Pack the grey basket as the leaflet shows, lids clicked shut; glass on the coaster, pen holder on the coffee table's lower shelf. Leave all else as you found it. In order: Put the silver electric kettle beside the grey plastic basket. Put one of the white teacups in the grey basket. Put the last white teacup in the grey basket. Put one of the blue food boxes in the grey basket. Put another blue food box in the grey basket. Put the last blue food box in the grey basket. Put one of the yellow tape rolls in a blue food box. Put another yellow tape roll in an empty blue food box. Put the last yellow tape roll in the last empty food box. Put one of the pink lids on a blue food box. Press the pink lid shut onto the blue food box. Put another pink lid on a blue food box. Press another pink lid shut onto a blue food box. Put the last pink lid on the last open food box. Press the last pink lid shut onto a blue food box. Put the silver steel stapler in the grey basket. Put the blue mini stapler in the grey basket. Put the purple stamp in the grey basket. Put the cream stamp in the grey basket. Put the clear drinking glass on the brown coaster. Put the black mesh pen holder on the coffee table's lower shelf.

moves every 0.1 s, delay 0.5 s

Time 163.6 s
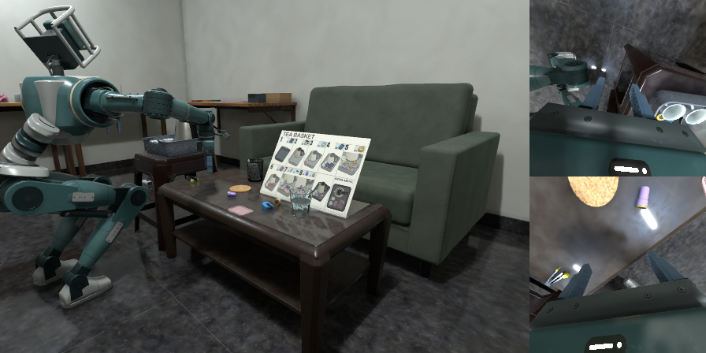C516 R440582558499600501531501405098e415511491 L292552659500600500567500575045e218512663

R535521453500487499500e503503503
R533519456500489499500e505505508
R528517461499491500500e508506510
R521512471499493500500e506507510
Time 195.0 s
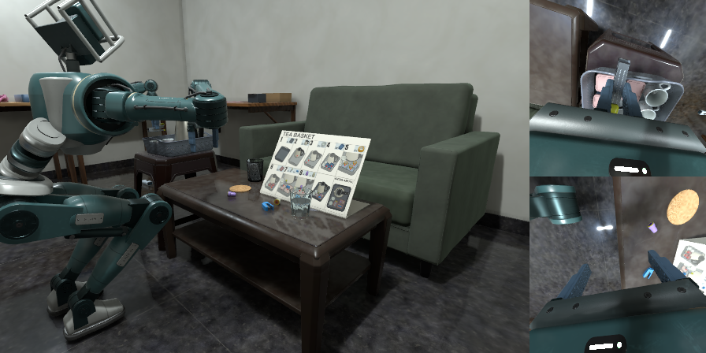C516 R444553523501600500559500581102e463514453 L355546647501600500426500567018e284507625

R548536494500471500500 L500531539
R549536493500469500497 L500540526500499501500
R549536493501468500500 L501540514
R549537494501469499497 L500532506501500500500
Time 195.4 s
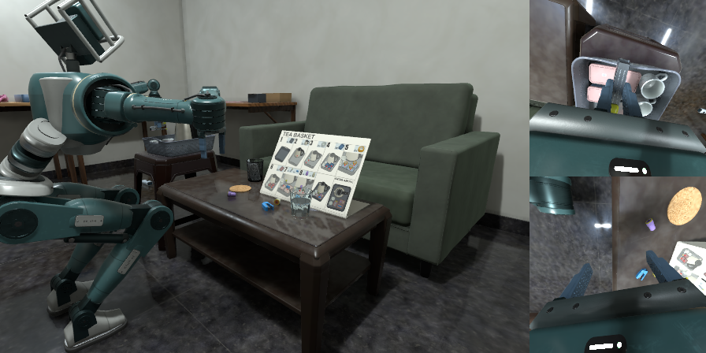C516 R454560522501600500547500588096e462516449 L355546658501600500426501567018e287506625

R549536495500470499500 L500522502
R545533494500475499497 L500511500
R539529495500481500500
R529521497500487500497
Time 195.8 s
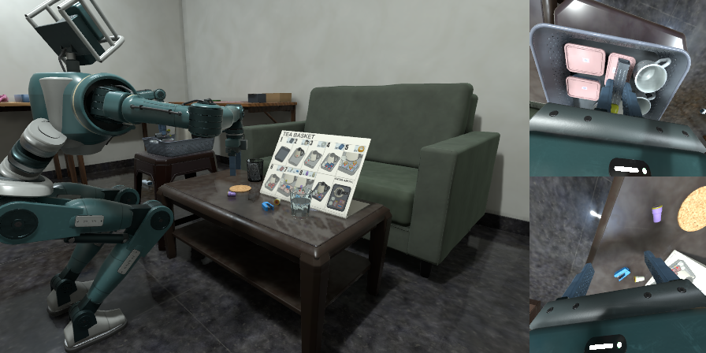C516 R475576519500600500505500600090e461519446 L355559672500600499425500566018e295510627

R519514499501492499500
R510506500501497499497
hold
R500500501500500500497
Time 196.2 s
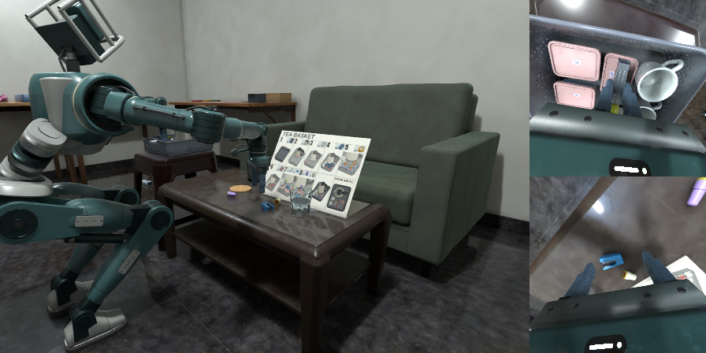C516 R495591516500600500465500594084e461524449 L355568672500600500426500567018e295514627

hold
R500500501500500500497
hold
R500499500500500500497
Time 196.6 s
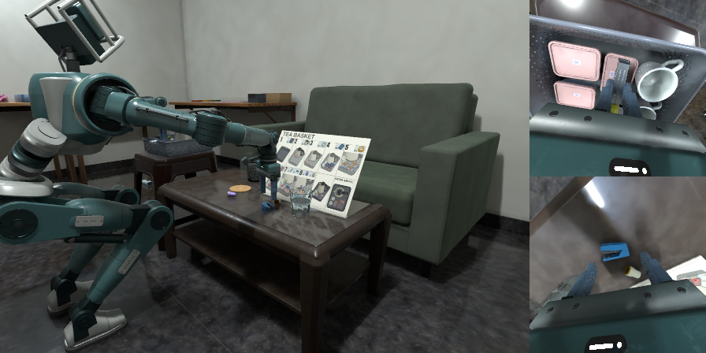C516 R503597515500600500456500590078e462526454 L355567672500600500426500567018e295514627

L499502500
L499504501
L499505501e498498499
L499505500
